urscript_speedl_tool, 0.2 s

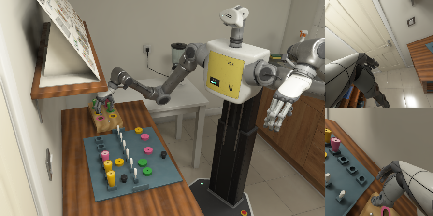R -320 866 1477, -1 100 0, -83 -1 -55, 53, tips 13 16 134, 26 85 135, 6 85 135, -11 44 71. L 385 475 785, 0 100 0, 73 0 68, 104, tips 9 10 133, 25 -112 135, 7 -113 135, -11 -113 131. Base. Camera 1901, 1 49 87, 100 -2 0

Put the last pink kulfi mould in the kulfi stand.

speedl(in_tool([0.215, 0.105, 0.000, 0.00, 0.00, -0.25]), a=5) # right
rq_move(125) # right
set_thumb([0.000, 0.000, 0.000]) # right
set_index([0.000, 0.000, 0.000]) # right
set_middle([0.000, 0.000, 0.000]) # right
set_ring([0.000, 0.000, 0.000]) # right
speedl(in_tool([0.000, 0.000, 0.000, 0.00, 0.00, 0.00]), a=5) # left
rq_move(0) # left
set_thumb([0.000, 0.000, 0.000]) # left
set_index([0.000, 0.000, 0.000]) # left
set_middle([0.000, 0.000, 0.000]) # left
set_ring([0.000, 0.000, 0.000]) # left
set_base([0.000, 0.000, 0.00])
